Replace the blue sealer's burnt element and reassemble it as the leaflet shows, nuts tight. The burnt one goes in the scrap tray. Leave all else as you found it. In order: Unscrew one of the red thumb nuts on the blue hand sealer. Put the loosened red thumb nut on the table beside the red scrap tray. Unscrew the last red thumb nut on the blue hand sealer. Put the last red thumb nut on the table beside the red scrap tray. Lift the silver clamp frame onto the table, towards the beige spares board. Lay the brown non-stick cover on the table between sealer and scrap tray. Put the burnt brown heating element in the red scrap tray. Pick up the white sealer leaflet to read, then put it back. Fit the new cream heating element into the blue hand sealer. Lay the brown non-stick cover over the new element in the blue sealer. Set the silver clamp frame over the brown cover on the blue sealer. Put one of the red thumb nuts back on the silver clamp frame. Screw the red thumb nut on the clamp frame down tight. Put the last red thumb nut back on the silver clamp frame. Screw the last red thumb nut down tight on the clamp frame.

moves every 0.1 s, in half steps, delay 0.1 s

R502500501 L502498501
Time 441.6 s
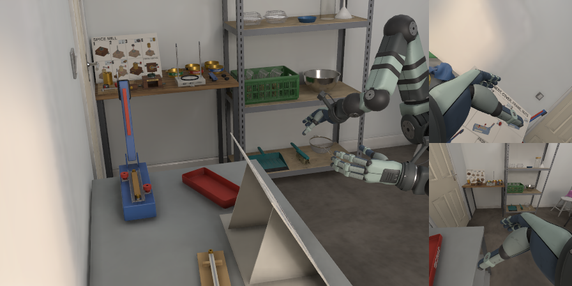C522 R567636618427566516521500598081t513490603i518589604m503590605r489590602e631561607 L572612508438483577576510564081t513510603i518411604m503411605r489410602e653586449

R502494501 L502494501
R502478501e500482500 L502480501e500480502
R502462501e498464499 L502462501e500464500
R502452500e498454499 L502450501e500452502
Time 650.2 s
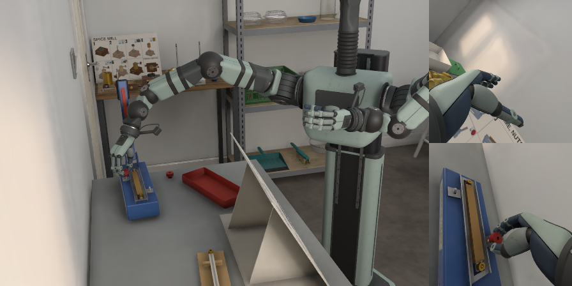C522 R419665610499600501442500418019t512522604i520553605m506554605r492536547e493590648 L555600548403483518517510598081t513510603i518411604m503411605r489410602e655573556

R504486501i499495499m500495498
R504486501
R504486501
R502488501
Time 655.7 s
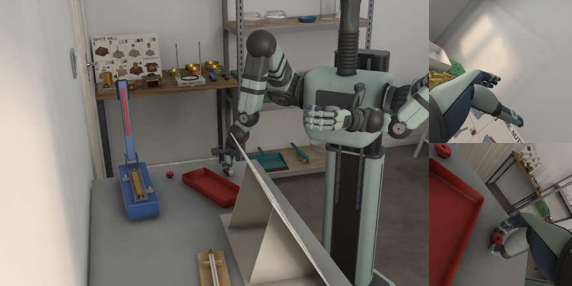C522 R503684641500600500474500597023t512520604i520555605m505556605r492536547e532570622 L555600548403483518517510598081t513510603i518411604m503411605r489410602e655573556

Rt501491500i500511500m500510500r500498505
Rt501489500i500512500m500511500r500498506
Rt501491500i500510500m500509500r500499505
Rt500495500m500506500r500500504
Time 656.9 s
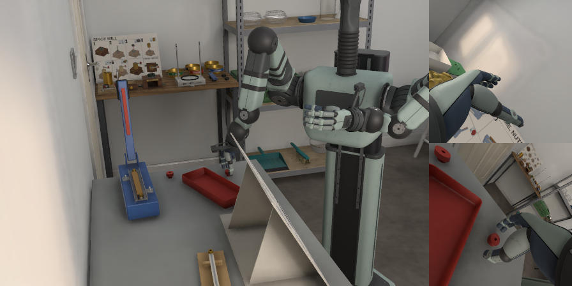C522 R503680640499600500474500597054t512506604i520572605m505572605r492534555e533568624 L555600548403483518517510598081t513510603i518411604m503411605r489410602e655573556

R467432483500454500500
R443446466500444500500
R421468453500444500500
R407486448500446502500
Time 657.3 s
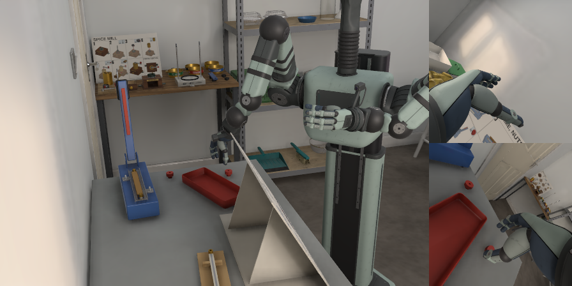C522 R495669635500600500445500583054t512506604i520572605m505572605r492534555e542560628 L556600548403483518517510598081t513510603i518411604m503411605r489410602e655573556

R405492447499448502500
R407494448498448500500
R408492450500448502500
R408492450500448502500
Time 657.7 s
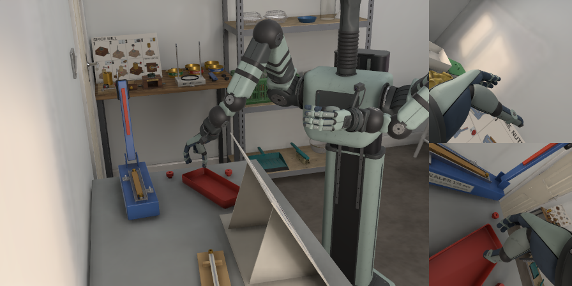C522 R474667624500600500418500557054t512506604i520572605m505572605r492534555e537563627 L555600548403483518517510598081t513510603i518411604m503411605r489410602e655573556

R409492448500448502500
R407492448500448500500
R407492448498448500500
R407492448498448500500
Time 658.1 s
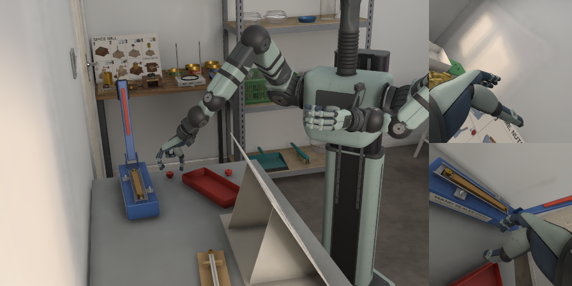C522 R455665613499600501402499522054t512506604i520572605m505572605r492534555e528567627 L555600548403483518517509598081t513510603i518411604m503411605r489410602e655573556

R407492448500448502500
R409492448500448502500
R416492450500452500500
R445494470500468500500
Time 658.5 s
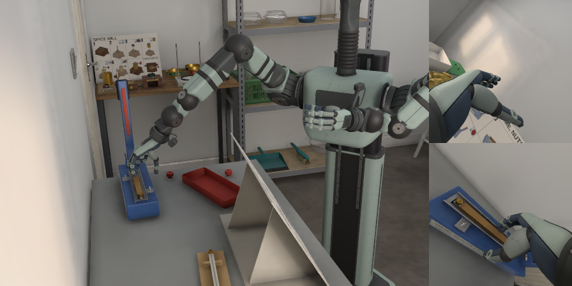C522 R435663602499600501401499485054t512506604i520572605m505572605r492534555e515573630 L555600548403483518517510598081t513510603i518411604m503411605r489410602e655573556

hold
R502498500
hold
R504500499
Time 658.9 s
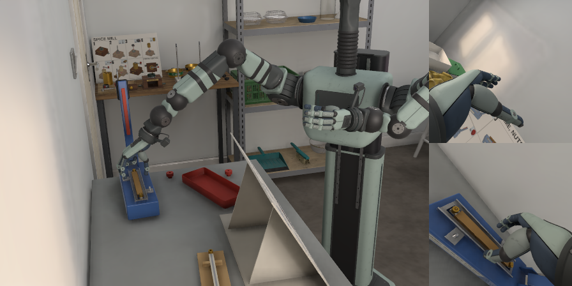C522 R430663599499600501403499475054t512506604i520572605m505572605r492534555e510577632 L555600548403483518517510598081t513510603i518411604m503411605r489410602e655573556

R502512500
R502522500
R502526501
R503524503
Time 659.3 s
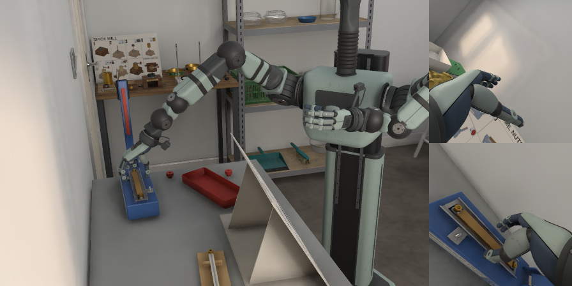C522 R430666599499600501403499475054t512506604i520572605m505572605r492534555e509579631 L555600548403483518517510598081t513510603i518411604m503411605r489410602e655573556

R502516501
R502510501
R502504501
hold
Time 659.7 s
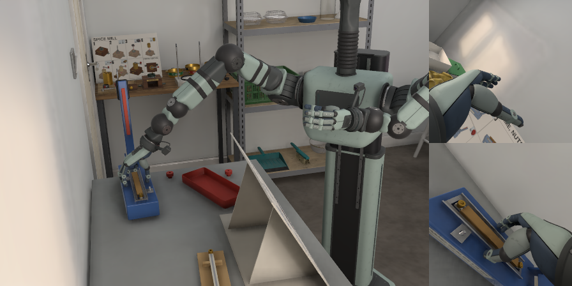C522 R430670599499600501403499475054t512506604i520572605m505572605r492534555e508581630 L555600548403483518517510598081t513510603i518411604m503411605r489410602e655573556

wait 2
Rt500505500i500497500m500497500
Rt500506500i500495500m500495500
Rt500506500m500495500
Rt500505500i500495500m500495500
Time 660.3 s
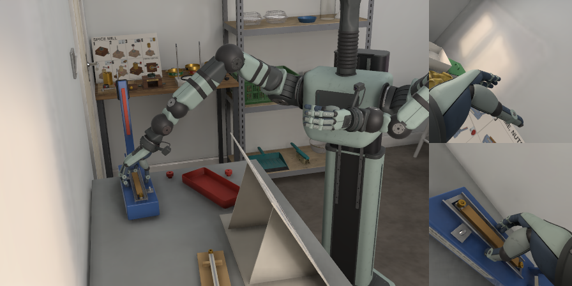C522 R430670599499600501403499475046t512510604i520569605m505569605r492534555e508581630 L555600548403483518517510598081t513510603i518411604m503411605r489410602e655573556

Rt500504500i500495500m500495500
Rt500499500i500495500m500495500
Ri500495500m500495500
Ri500495500m501500500
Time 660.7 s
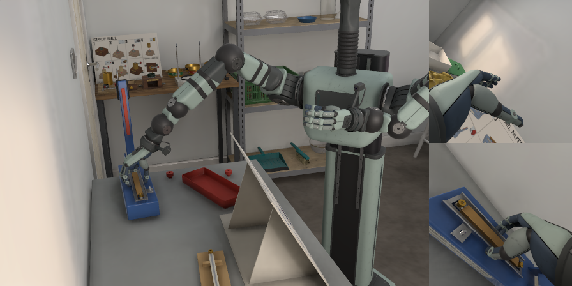C522 R430670599499600501403499475039t512512604i520563605m505563605r492534555e508581630 L555600548403483518517510598081t513510603i518411604m503411605r489410602e655573556

Ri500494500m500501500
Rt500503500i500499500m500499500
Rt501509499i499498499m500495499r500500499
Rt501514498i499495498m500493498r500500497
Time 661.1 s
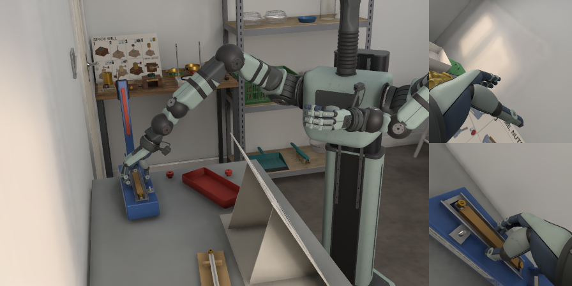C522 R430670599499600501403499475038t512511604i520561606m505562605r492534555e508581630 L555600548403483518517510598081t513510603i518411604m503411605r489410602e655573556

Rt501514498i499494498
Rt501514498i499492498m499493498r500500498
Ri499493499r500500498
Rr500500498
Ri500493499r500500498
hold
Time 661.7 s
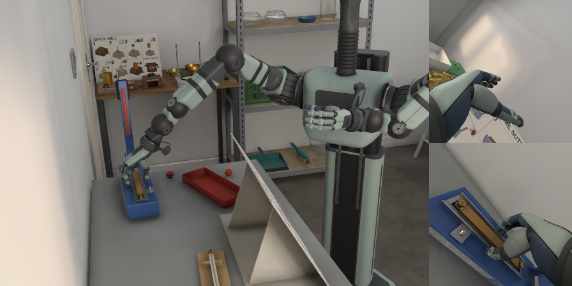C522 R430670599499600501403499475035t512512604i520560605m505561605r492534551e508581630 L555600548403483518517510598081t513510603i518411604m503411605r489410602e655573556

R502494501r500500498
R502490501
R502486501
R502484501m500494499r500501499
R502480501
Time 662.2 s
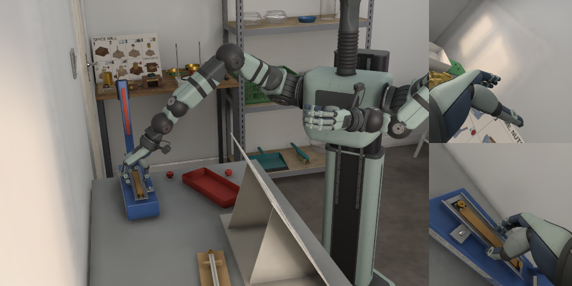C522 R430668599499600501403499475035t512512604i520560605m505561605r492534549e508580631 L555600548403483518517510598081t513510603i518411604m503411605r489410602e655573556

R502476501
R502476500t500514498r500501499
R502480501
hold
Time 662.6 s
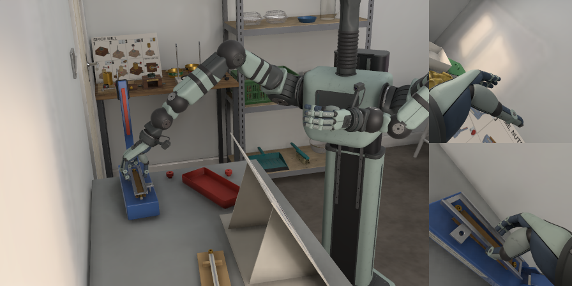C522 R430664599499600501403499475035t512512604i520560605m505561605r492535548e510578632 L555600548403483518517510598081t513510603i518411604m503411605r489410602e655573556

hold
R502498500
hold
R512492483500490500500
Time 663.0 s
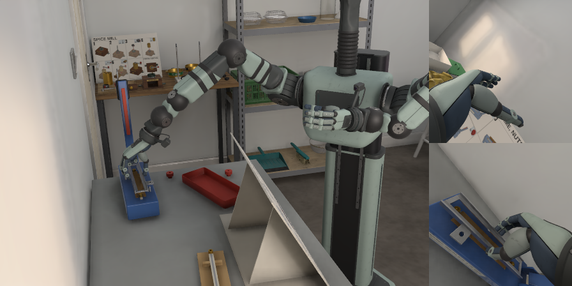C522 R430663599499600501403499475035t512513604i520560605m505561605r492536547e510577632 L555600548403483518517510598081t513510603i518411604m503411605r489410602e655573556

R531486449500474502500
R545482423500460502500
R551486414500456502500
R551492414500454502500
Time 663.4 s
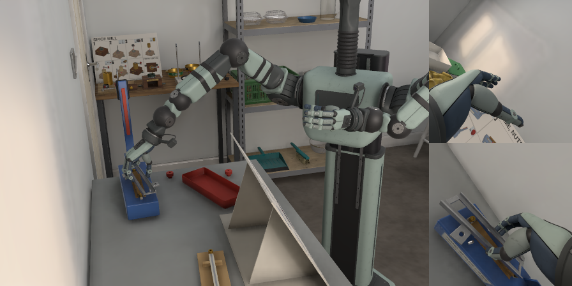C522 R435662589498600501408499460035t512513604i520560605m505561605r492536547e512577630 L555600548403483518517510598081t513510603i518411604m503411605r489410602e655573556

R552498416500456500500
R550500418500456500500
R552498416500456502500
R552498416500454502500
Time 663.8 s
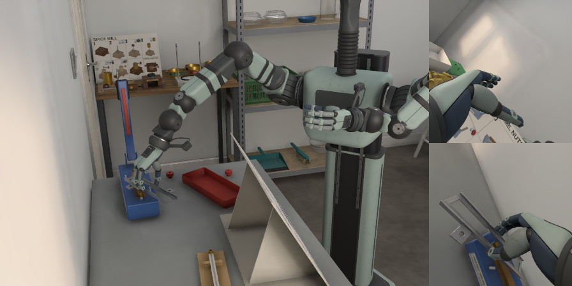C522 R446661571497600501426499432035t512513604i520560605m505561605r492536547e514579626 L555600548403483518517510598081t513510603i518411604m503411605r489410602e655573556

R552500416500454500500t502514498i499493499
R548512418500452500500
R546528425500448502500
R534552446500446502500
